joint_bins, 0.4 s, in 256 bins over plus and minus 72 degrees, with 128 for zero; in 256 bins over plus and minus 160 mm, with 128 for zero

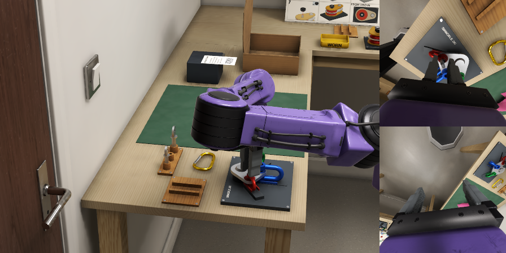R joints 150 37 73 110 101 117 -152, 345 -99 352, 0 0 -100, 0 100 0, 94. L joints 131 72 43 127 -58 -92 -15, 401 286 68, 0 0 -100, 100 -2 0, 26. Torso joints 760. Camera -700 1032 839, 79 -42 -45, -47 -88 0

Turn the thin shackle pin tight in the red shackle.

128 128 128 128 128 128 128 255 129 128 127 128 128 129 133 0 128
